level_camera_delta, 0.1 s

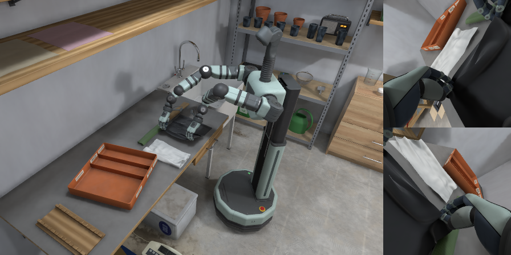R -146 1133 1415, -1 100 -1, -52 -1 -85, 0, tips 15 39 102, 19 47 105, 5 45 104, -11 42 102. L 28 1135 1324, 0 100 -2, 62 2 78, 0, tips 15 -45 99, 20 -51 106, 3 -45 104, -11 -43 102. Base. Camera 2039, 2 62 78, 100 -3 0

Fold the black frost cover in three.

R502488505500500500500t502526483i496480490m499491495r500500500 L502488504500500500500t502481487i496523489m501507497r500500500 B500500500
